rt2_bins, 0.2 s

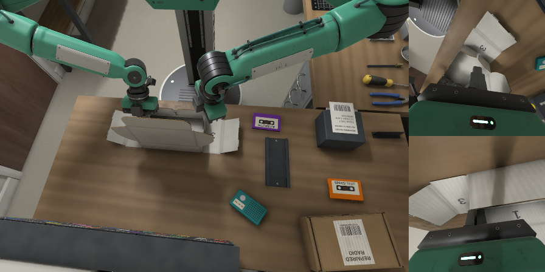R 542 -106 28, 51 0 -86, 1 100 0, 2. L 538 123 142, 0 -14 -99, 89 46 -6, 0. Base. Camera 857 179 752, -38 -9 -92, -10 99 -5

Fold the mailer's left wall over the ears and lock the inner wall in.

0 128 128 128 128 128 128 255 127 134 131 128 133 157 255 128 128 128
